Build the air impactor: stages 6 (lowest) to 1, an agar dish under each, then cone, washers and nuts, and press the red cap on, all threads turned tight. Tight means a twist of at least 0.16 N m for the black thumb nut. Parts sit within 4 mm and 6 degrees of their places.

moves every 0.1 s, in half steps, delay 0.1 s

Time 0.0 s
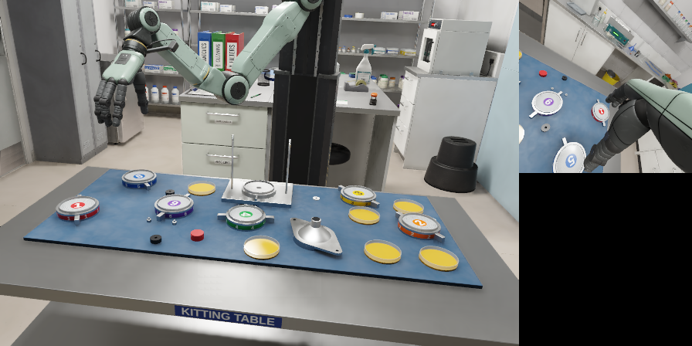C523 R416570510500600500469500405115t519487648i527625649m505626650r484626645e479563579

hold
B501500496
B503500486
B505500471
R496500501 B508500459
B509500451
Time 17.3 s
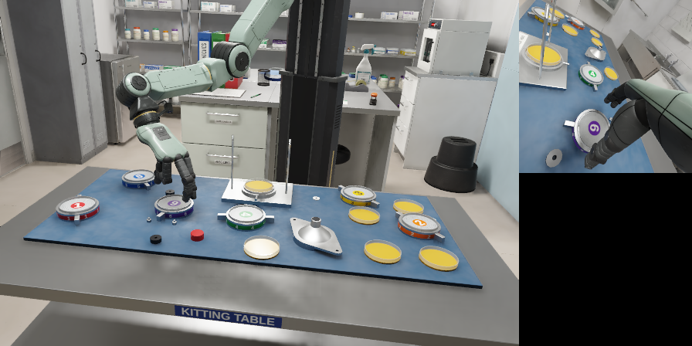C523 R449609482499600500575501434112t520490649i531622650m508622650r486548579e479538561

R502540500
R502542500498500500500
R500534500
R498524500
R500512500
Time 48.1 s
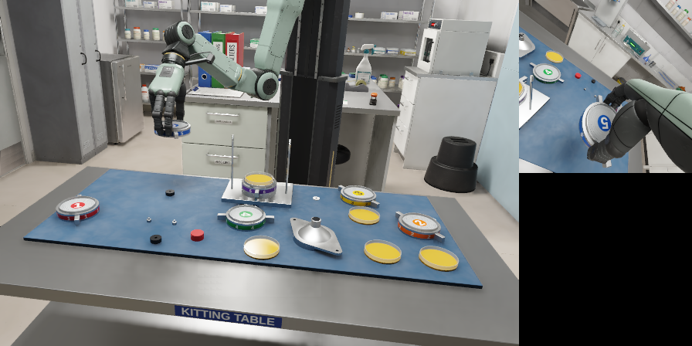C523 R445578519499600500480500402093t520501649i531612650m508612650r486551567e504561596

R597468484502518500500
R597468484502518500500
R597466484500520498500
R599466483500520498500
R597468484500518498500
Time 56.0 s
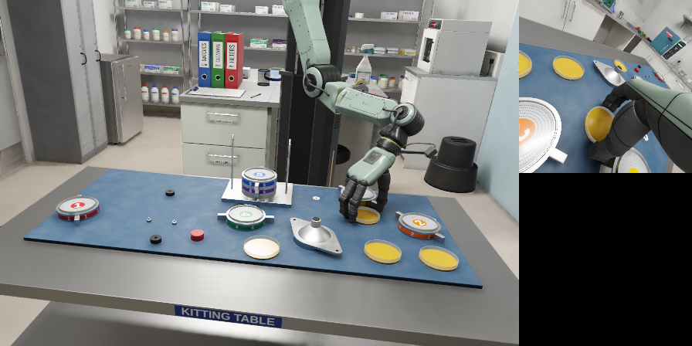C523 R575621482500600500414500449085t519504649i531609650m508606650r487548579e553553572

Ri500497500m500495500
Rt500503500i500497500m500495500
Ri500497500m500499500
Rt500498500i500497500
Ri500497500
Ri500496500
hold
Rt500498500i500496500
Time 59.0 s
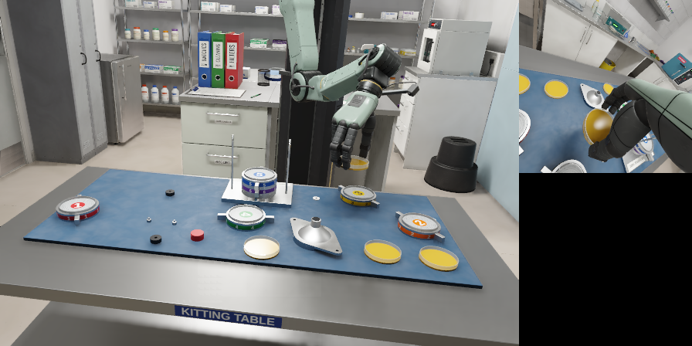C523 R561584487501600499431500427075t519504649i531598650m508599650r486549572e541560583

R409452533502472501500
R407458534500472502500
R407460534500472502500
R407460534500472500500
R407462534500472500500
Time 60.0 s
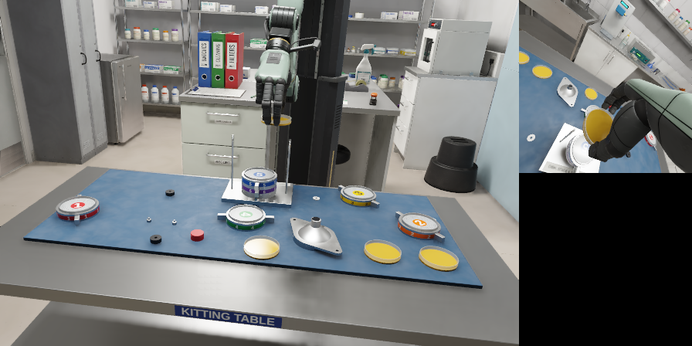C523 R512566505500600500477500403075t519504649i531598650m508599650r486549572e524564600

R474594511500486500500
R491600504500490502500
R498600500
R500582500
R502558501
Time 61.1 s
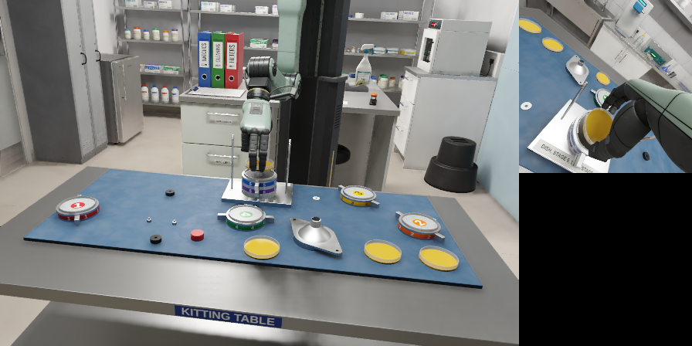C523 R504598508500600500489500401075t519504649i531598650m508599650r486549572e528565617

R500508500
R500518500
R502520500
R502518500
R500516500
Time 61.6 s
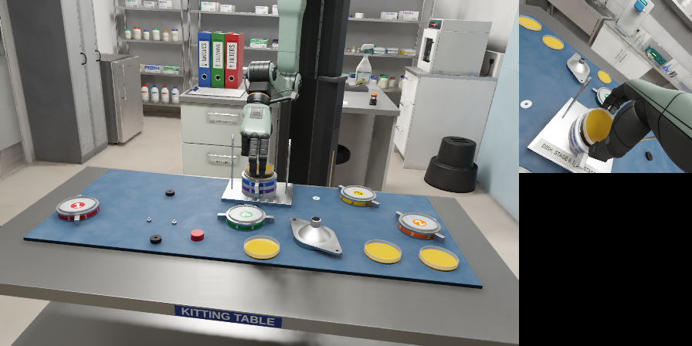C523 R505602508500600500489500401075t519504649i531598650m508599650r486549572e528565618

R500514500
hold
R500502500
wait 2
Rt500503500i500499500m500499500
R500498500t500501500i500499500m500499500
R500496500t500499500i500501500m500501500
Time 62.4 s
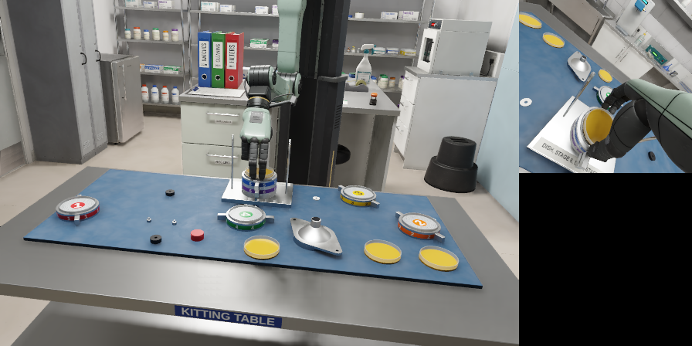C523 R505604508500600500488500401075t519504649i531598650m508599650r486549572e528565619

R500494500t500499500
R500486500500502500500t500499500i500502500m500502500
R500476498500506500500t500499500i500502500m500502500
R496466483500514500500t500495500i500507500m500507500r500499502
R493460463500522500500t500492500i500513500m500512500r500499505
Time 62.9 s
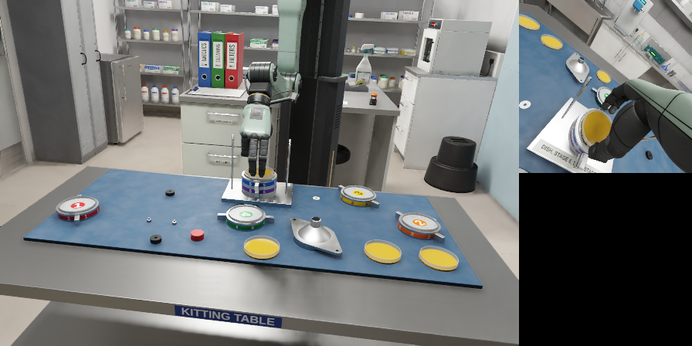C523 R504601508500600500486500401079t519502649i531600650m508601650r486549572e528565618

R489468447500530500500t501490500i500515500m500514500r500499506
R489480439500534500500t501490499m500513500r500500505
R489486439500534500500t501492499i500507501m500510500r500500503
R488486443500534500500t500496499i500506500r500500502
R488488445500534500500t500499500
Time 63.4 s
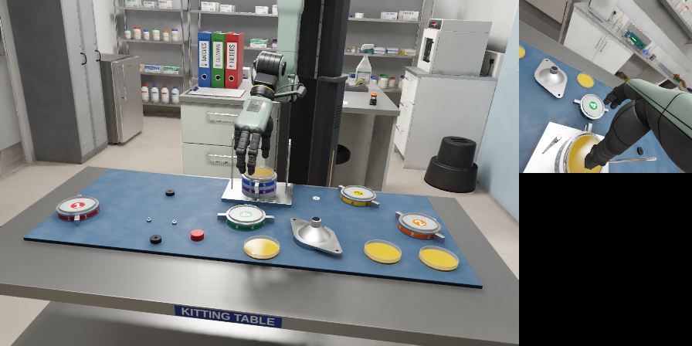C523 R502594494500600500459500409111t520488648i531618650m508619650r487548578e524565603

R490492445500534500500t500502501
R490500445498534500500t500503501
R490510445498534500500
R490524451500534502500
R492538459500534502500
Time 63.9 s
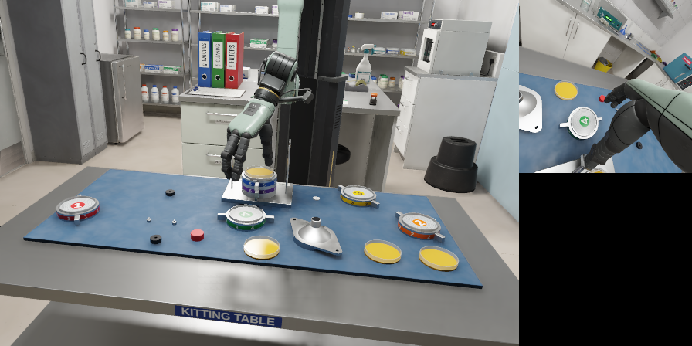C523 R499593478501600500432500427113t520490648i531621650m508622650r487548579e523561585

R492554469500532500500
R495562481498530500500
R498554490498524500500
R499536496498514500500
R500518500500506500500
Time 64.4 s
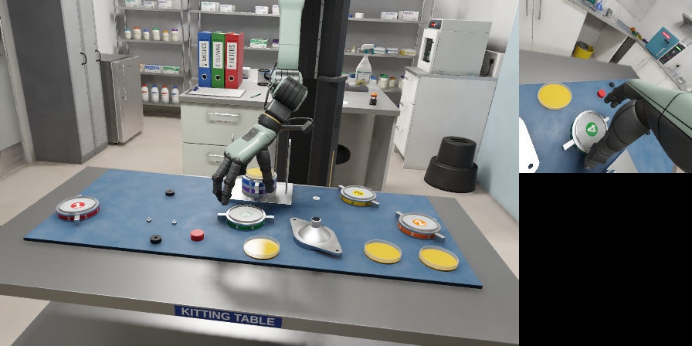C523 R497607471500600500413500450112t520490649i531622650m508622650r487548579e524558575

hold
hold
R500514500
R500528500
R500538502
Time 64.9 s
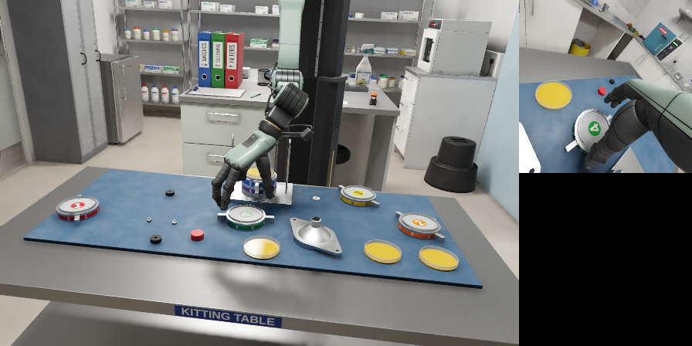C523 R497611470500600500412500453112t520490649i531622650m508622650r487548579e525558575

R500544500
R500538500
R500524500
R500510500
hold
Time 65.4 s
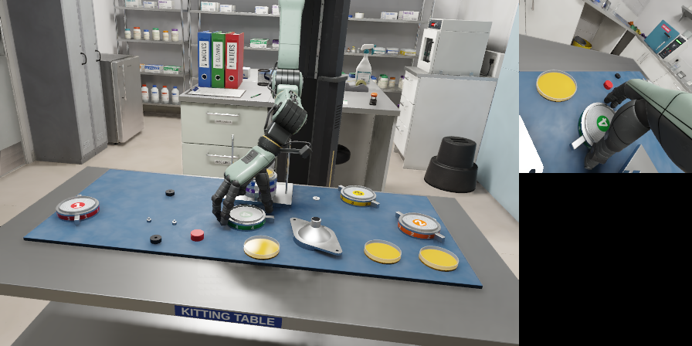C523 R497620470500600500412500452112t520490649i531622650m508622650r487548579e525558575

hold
Rt500503500i500496500m500497500
Rt500505500i500494500m500495500
Rt500505500m500495500
Rt499504500i500495500m500495500
Rt499505500i500495500m500495500
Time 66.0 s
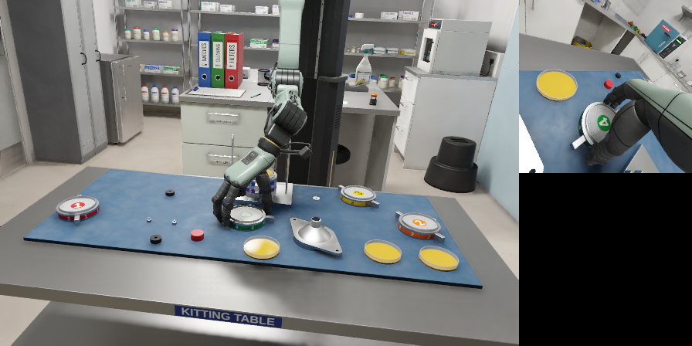C523 R497621471500600500412500452102t520495649i531616650m508617650r487548579e525558575

Rt500505500i500495500m500495500
Rt500501500i500501500m500495500
Rt500504500i500498500m500499500
Rt500513501i499493501m500495500r500500498
Rt501522502i499489501m500491500r500500496
Rt501524501i499488501m500489500
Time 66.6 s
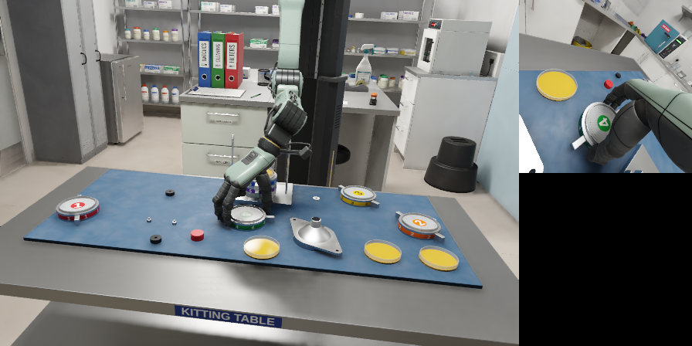C523 R497621471500600500412500452094t519499649i531612650m508613650r487548578e525558575

Rt501524501i499487501m500488500r500500496
Rm500488499r500500497
Rr500500497
Rr500501497
R500492500
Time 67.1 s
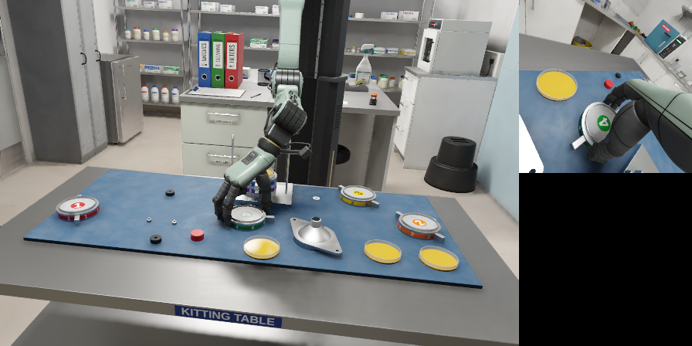C523 R497621471500600500412500452092t519500649i531611650m508612650r487548573e525558575

R500478500500496500500r500501497
R500460502500488500500
R501444504500476500500t500524500r500501497
R501438506500468500500
R500440508500464500500
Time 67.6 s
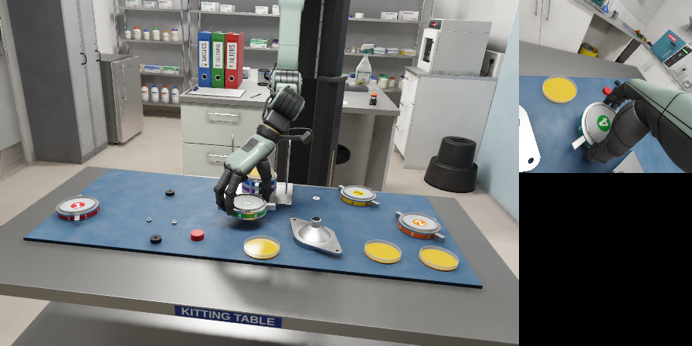C523 R497611471500600500419500441092t519500649i531611650m508612650r486550569e524559577

R501446512500464500500r500502499
R502450516500464500500
R503456520500464500500
R505458521500464500500
R505464528500464500500
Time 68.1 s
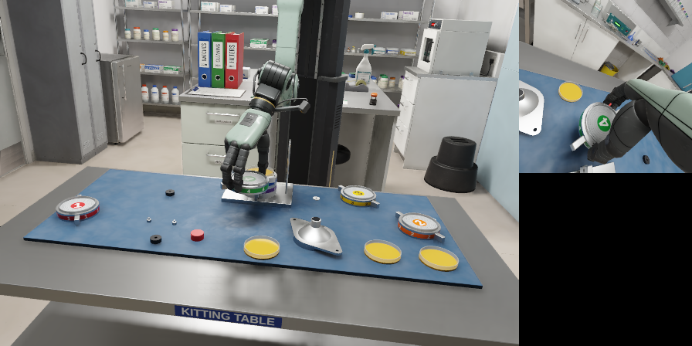C523 R498597475500600500444500417092t519500649i531611650m508612650r486552567e522561585

R506470533500464500500
R507478537500464500500
R508482539501464498500
R509490543501464498500
R509496543500466500500
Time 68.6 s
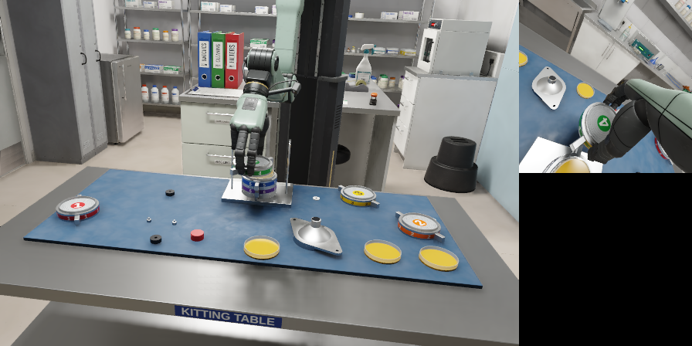C523 R500590485500600500477500403092t519500649i531611650m508612650r486552567e521563593

R507502546500466500500
R508502548502464500500
R510504549502464500500
R510504549502464500500
R509508551502464500500
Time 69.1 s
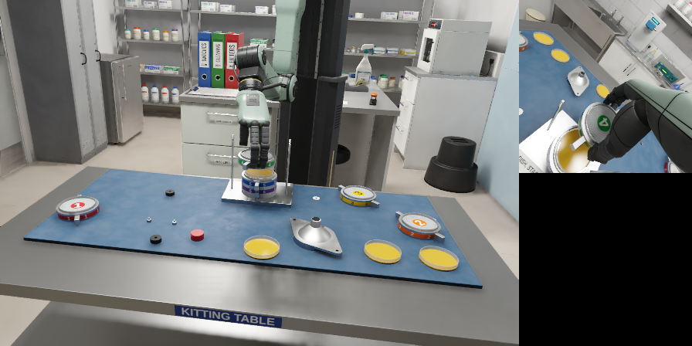C523 R503590498500600500511500401092t519500649i531611650m508612650r486552567e522564602

R509518553502464500500
R509526543501470498500
R506532523500478498500
R502528510500486500500
R500514502502494500500
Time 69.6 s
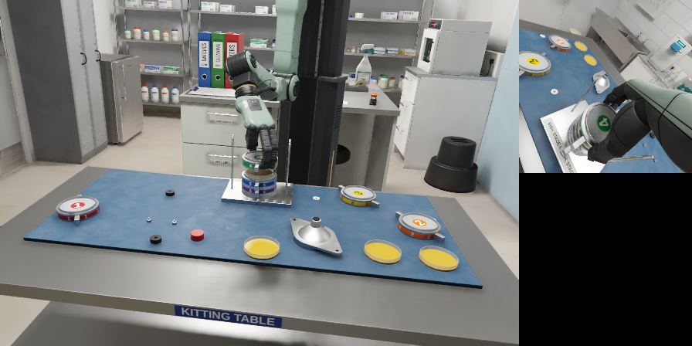C523 R505597509500600499538499408092t519500649i531611650m508612650r486552567e524565609

hold
hold
hold
R500508502
R500518502
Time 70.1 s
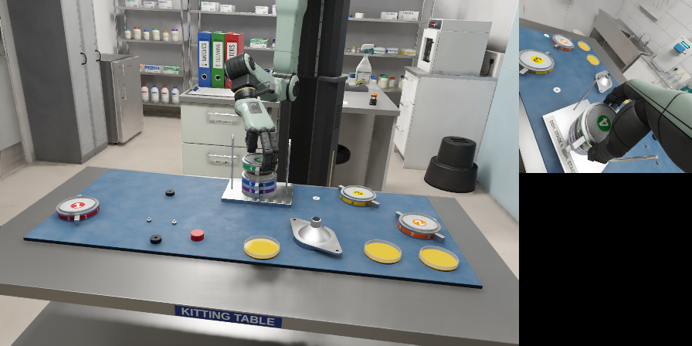C523 R505598509500600500539500408092t519500649i531611650m508612650r486552567e524565609

R500522500
R500520500
R500516500
R500512500
R500506500
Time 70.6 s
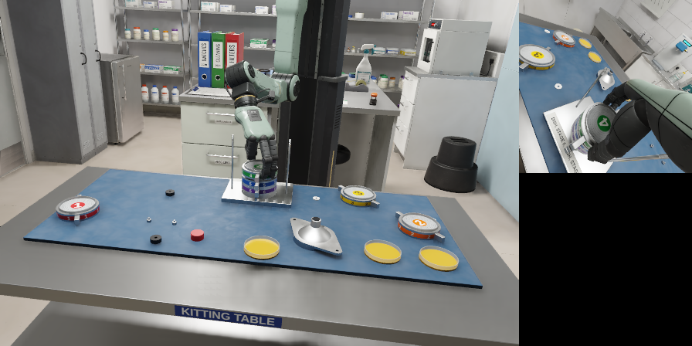C523 R505603509500600500539500408092t519500649i531611650m508612650r486552567e525565610

hold
hold
Rt501512501i500494500m500494500
Rt499500500i500499500m500499500
R500498500t500499500i500501500m500501500
R500494500
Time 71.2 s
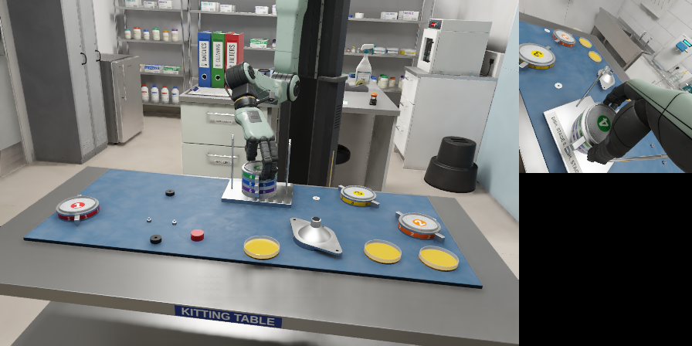C523 R505604509500600500539500408095t519498649i531612650m508612650r486552567e525565610

R500484500t500500501i500501500m500501500
R500472500500502500500i500501500m500501500
R500452494500504500500t500496500i500505500m500505500r500500501
R500436484500506500500m500506500r500498505
R500436459500506500500i500504500r500499506
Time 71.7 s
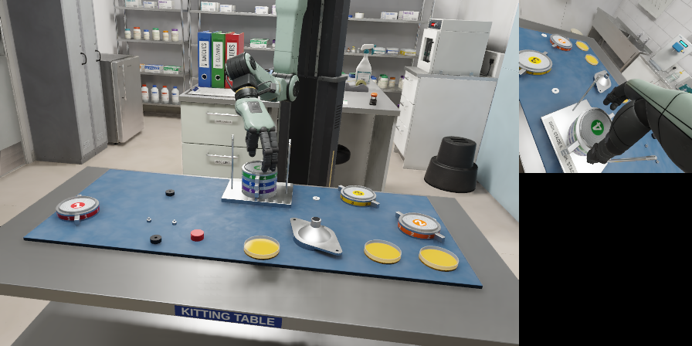C523 R505595508500600500537500407101t519496649i531616650m508616650r486552568e524565609

R502450435500508500500t501499500r500499506
R502478417500510500500r500499506
R503502406500512500500r500498505
R504516402500512500500r500498505
R504524402498512500500
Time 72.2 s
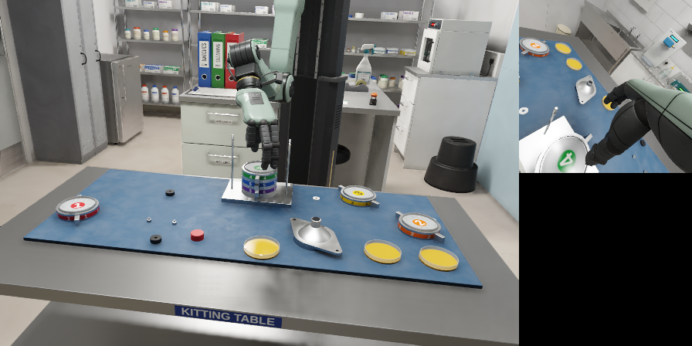C523 R505588487500600500528500404106t520494649i531618650m508619650r487549577e519563592

R502526402498514500500
R503526404498514500500
R503526404498512500500m501500500
R502528402496512501500
R502528402496512501500
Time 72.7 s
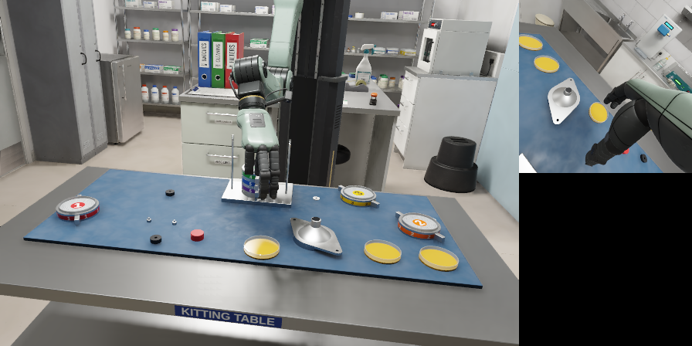C523 R506595460500600501517501401106t520494649i531618650m508619650r487548580e516556572

R501530407498512500500
R501542423498510500500
R501554446496508501500
R501552471496506501500
R499538490
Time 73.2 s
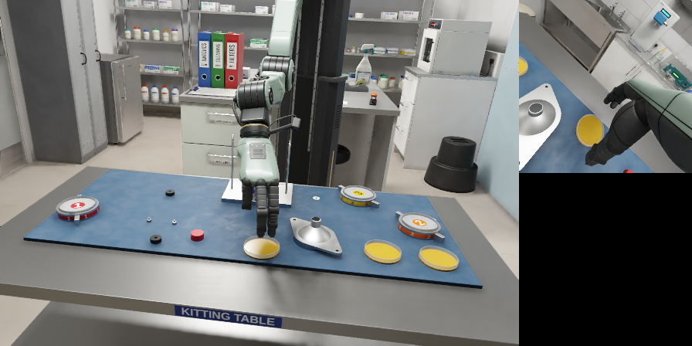C523 R507606440500600501507501400106t520494649i531618650m509619650r487548580e515546554

R498522500
hold
hold
hold
R500514500t500502500i500497500m500496500
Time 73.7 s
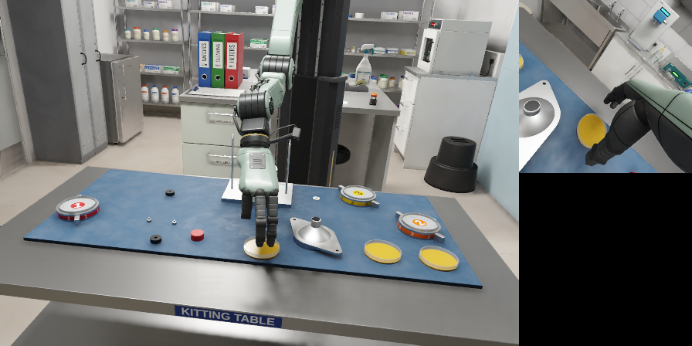C523 R507610439500600500507500400106t520494649i531618650m509619650r487548580e515545553

R500528500t500504500i500495500m500495500
R500540500m500495500
R500542500t500503500i500496500m500495500
R500536500t500503500
R500524500t500501500i500499500m500499500
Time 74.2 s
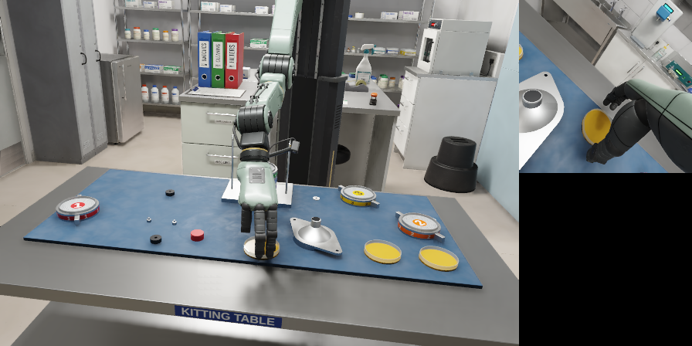C523 R507619439500600500507500400095t520498649i531612650m508612650r487548580e515544552

R500512500t500508501i499496501m500496500r500500498
Rt500501500i500499500m500499500r500500501
Rt500503500i500498500m500498500r500501500
Rt500509500i500495500m500495500r500501498
Rt500499499i500499500m500499500r500500501
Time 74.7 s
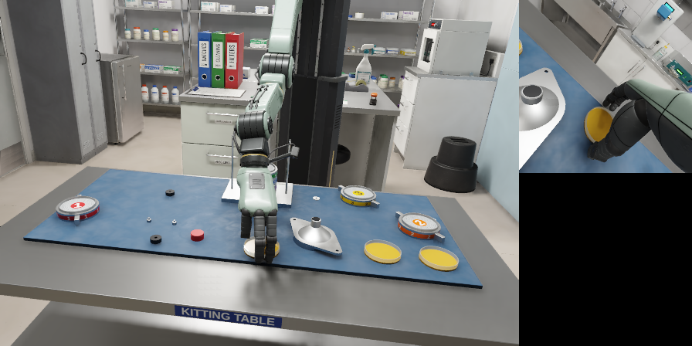C523 R507621439500600500507500400088t520503649i531610650m508610650r487549579e515544551

Rt500501499i500497500m500497500r500499501
Rt500501499i500497499m500496500
Rt500504500m500495500
Rt500505500i500496500m500495500
Rt500501500i500494500m500495500
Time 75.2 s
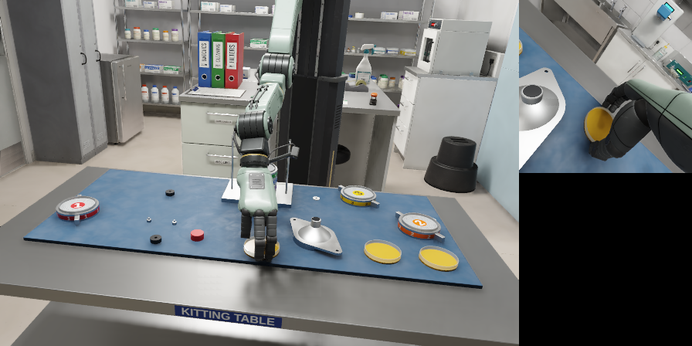C523 R507621439500600500507500400077t520507649i531604650m508604650r487548580e515544551

Rm499500500
Rt500504500i500499500m500499500
Rt500508500m500499499r500500497
Rr500500496
Ri500497500m500497499
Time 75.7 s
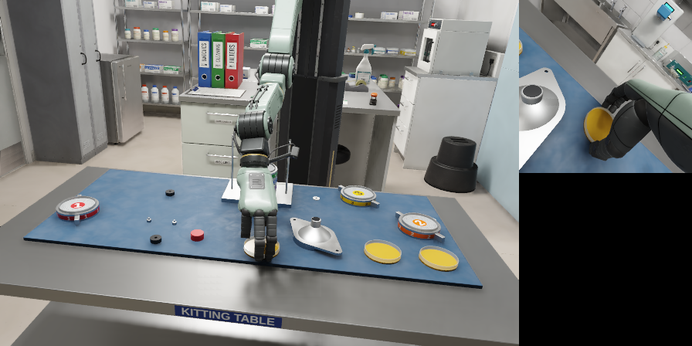C523 R507621439500600500507500400075t520508648i531603650m508603650r487548578e515544551

Rm500496500r500500496
hold
R498496500r500501497
R498486500
R500470502500502500500
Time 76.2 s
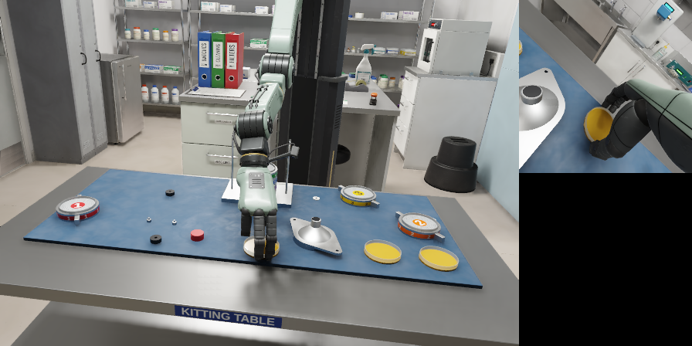C523 R507621439500600500507500400075t520508648i531602650m508603650r487549573e515544551

R501448506r500501498
R501428512500502500500
R499422527500504500500
R498424540502506500500
R497434554502506500500
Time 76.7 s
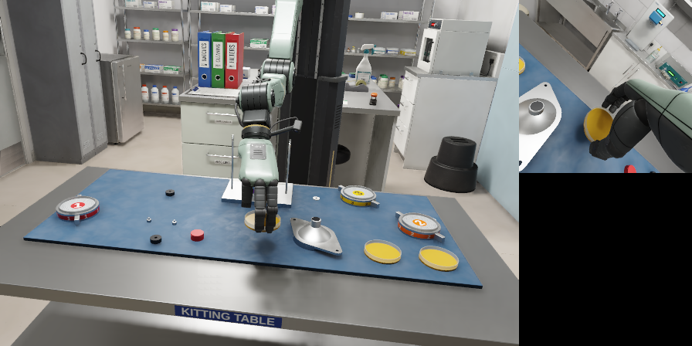C523 R507604443500600499504499400075t520508648i531602650m508603650r486550571e516548557

R497446569502506500500
R498460583502506500500
R499472593502506500500
R499482601502506500500
R497488602502506500500
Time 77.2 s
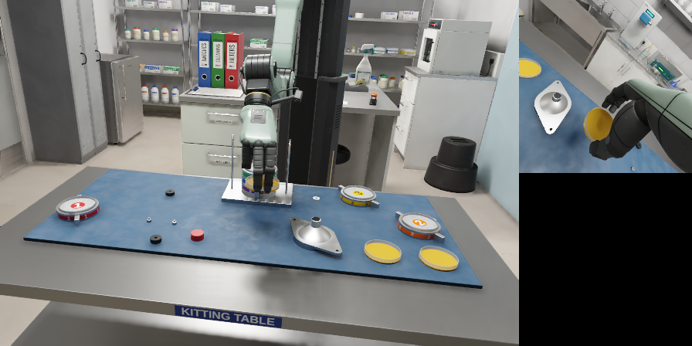C523 R506592465500600499498499400075t520508648i531602650m508603650r486550571e518557574

R497490602502506500500
R497492602502506500500
R497492602502506500500
R497490602504506499500
R497496596504506499500t501506500i499497500
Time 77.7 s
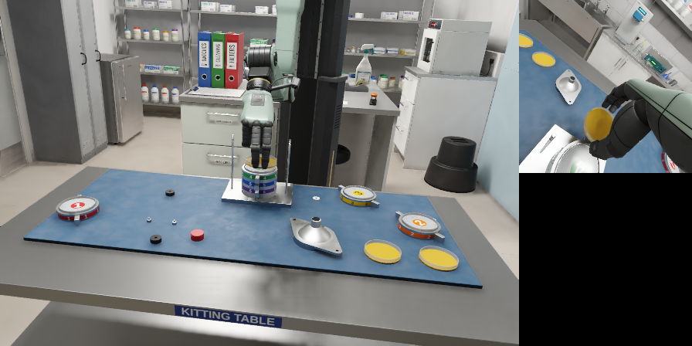C523 R505588493500600499492499400075t520508648i531602650m508603650r486550571e522564599

R498508583
R498520558502502501500
R499528529
R499526511502502500500
R499514502
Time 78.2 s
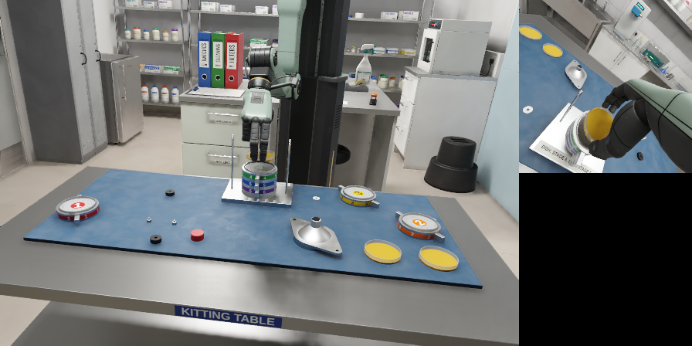C523 R505592509500600500489500401075t520508648i530602650m508602650r486550571e527565616

hold
hold
hold
R500510500
R500518498
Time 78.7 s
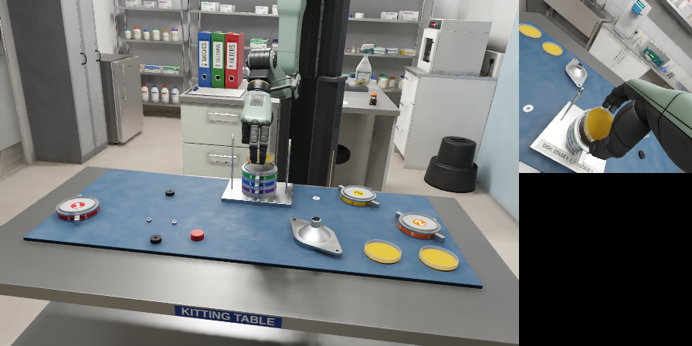C523 R505593509500600500488500401075t520508648i530602650m508602650r486550571e527565617

R500520500
R500518500
R500516500
R500514500
hold
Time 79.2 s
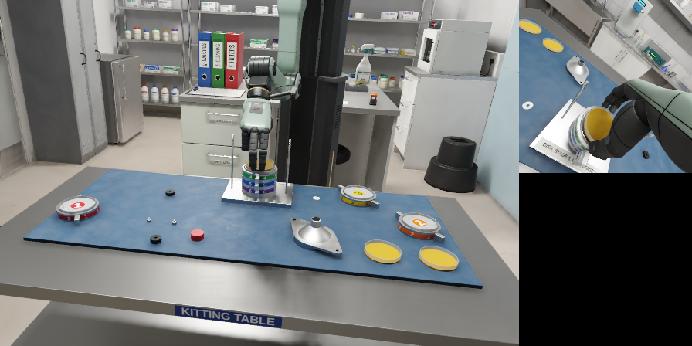C523 R505598509500600500488500401075t520508648i530602650m508602650r486550571e528565618

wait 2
Rt500503500i500498500m500498500
R500498500t500501500i500499500m500499500
Rt500499500i500501500m500501500
R500494500
R500486500t500499500i500502500m500502500
R502472500t500499500i500502500m500502500
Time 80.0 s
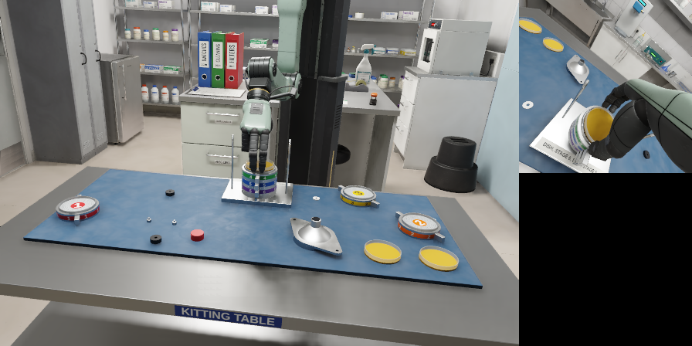C523 R505598509500600500488500401077t520507648i531603650m508603650r486550571e528565619

R504448501500498500500t500495500i500505500m500505500r500500501
R508426500500496500500t500493500i500508500m500508500r500499504
R518414499500494500500t500490500i500510500m500510500r500499506
R533412500502494500500t499490500i500511500m500511500r500499506
R558428500502492500500t499491500i500507501m500510500r500499505
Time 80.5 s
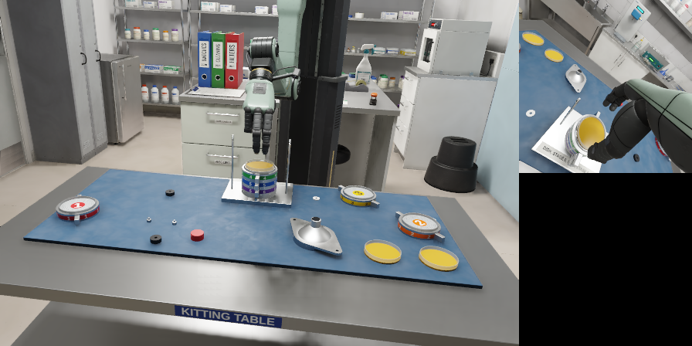C523 R507583509500600499491499400093t520500648i531612650m508612650r487549575e526565613

R578454499500492500500i500506500
R591490500500492500500
R596518503502492500500
R596540503501490498500
R591550500500490498500
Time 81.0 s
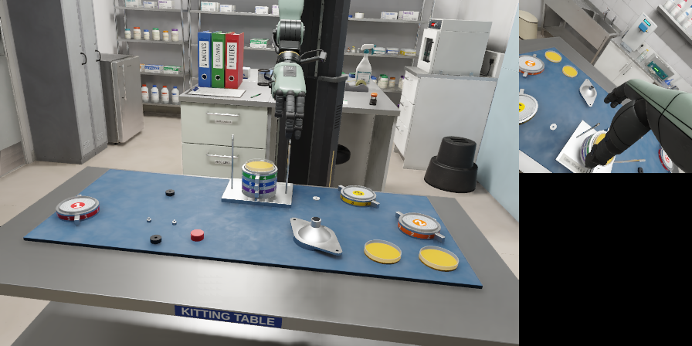C523 R528574509499600500498500400112t519491648i531621650m508622650r487548579e526565611

R586556499500492498500
R585558501500492498500
R585558501500492498500
R587558501500492498500
R587560501500492498500
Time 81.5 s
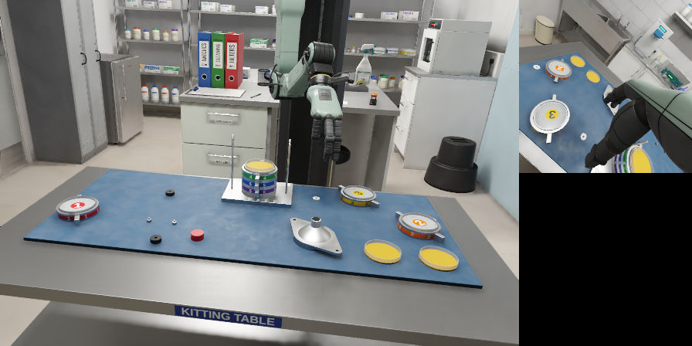C523 R552589509499600500506500400112t519491648i531622650m508622650r487548579e525565615

R584558499500492498500
R578556499500492498500
R568554499
R543546499500496498500
R518536499
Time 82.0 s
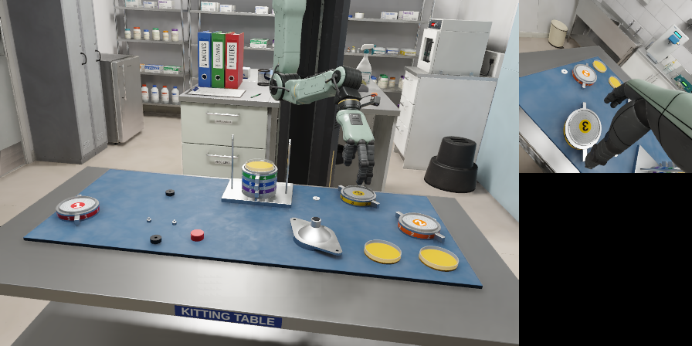C523 R574605509499600500512501401112t519491648i531622650m508622650r487548579e526565612

R506520500
hold
R498500500500500498500
hold
R500502500
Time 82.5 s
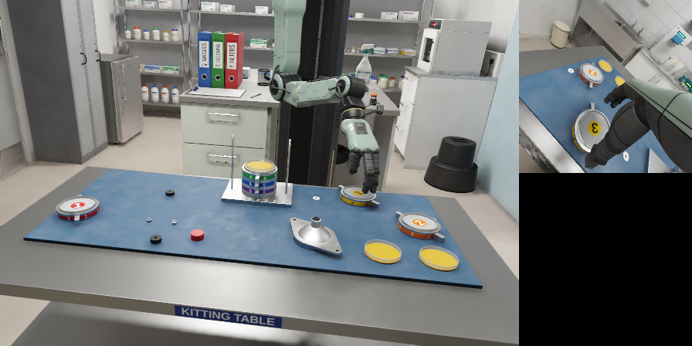C523 R577609509500600500513500401112t519491648i531622650m508622650r487548579e526565612

R500514500
R500528500
R500538500
R500544500
R500536500
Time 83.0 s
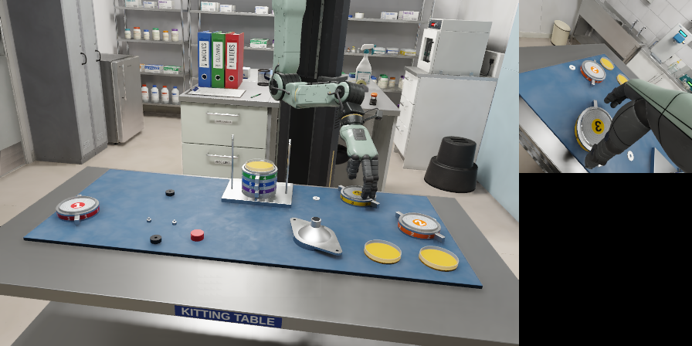C523 R577615509500600500513500401112t519491648i531622650m508622650r487548579e526565613

R500524500
R500512500
hold
hold
hold
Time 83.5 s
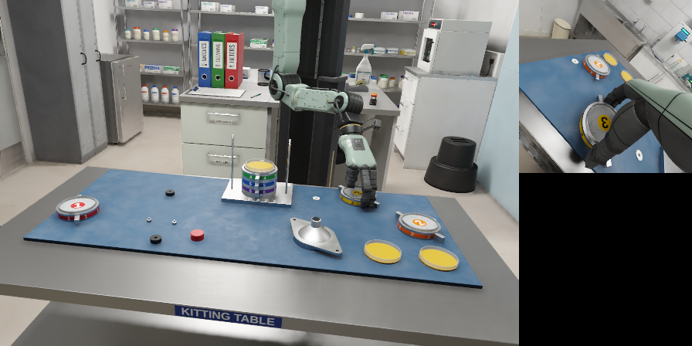C523 R577621509500600500513500401112t519491648i531622650m508622650r487548579e526565613

Rt500504500i500497500m500497500
Rt500506500i500495500m500495500
Ri500495500
Rt500505500i500496500m500495500
Rt500505500i500495500m500495500
Rt500506500m500495500
Rt500501500i500501500m500495500
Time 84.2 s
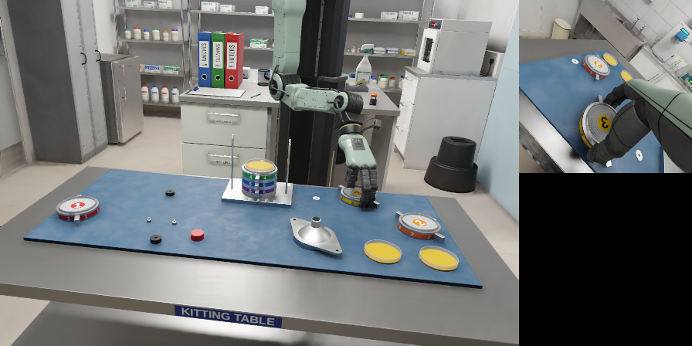C523 R577621509500600500513500401097t519499649i531614650m508615650r487548579e526565613

Rt500505501i500498500m500498500
Rt500514501i500494501m500495500r500501497
Rt501523501i499489501m500491500r500500496
Rt501525500i499489501m500489499
Ri499488501m500488499r500500497
Rr500500497
Rr500500497
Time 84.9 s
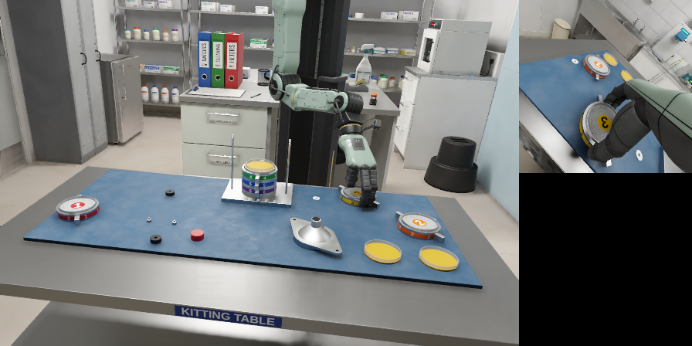C523 R577621509500600500513500401093t519501649i531613650m508613650r487548575e526565613

Rr500501497
R500492500500502500500r500501497
R500478500
R498456500500504500500r500501497
R494434500500508500500
